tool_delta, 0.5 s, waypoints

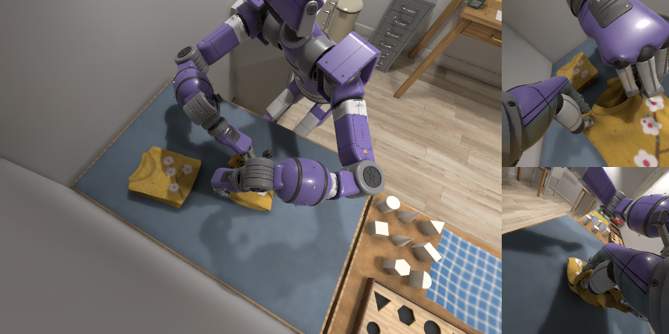R -4 690 348, 9 99 -7, 89 -12 -44, 2, tips 13 45 122, 22 60 126, 4 64 124, -13 56 122. L -43 690 231, 7 100 -5, 94 -9 -33, 2, tips 16 -31 124, 21 -48 125, 4 -48 126, -13 -47 122. Base. Camera 785, 3 92 40, 100 -3 0

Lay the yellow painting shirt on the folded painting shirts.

R484493468500496500498t507536477i497472487m501491496r500500500 L485491468502498499498t506457477i497525485m501514491r500500500 B500500500
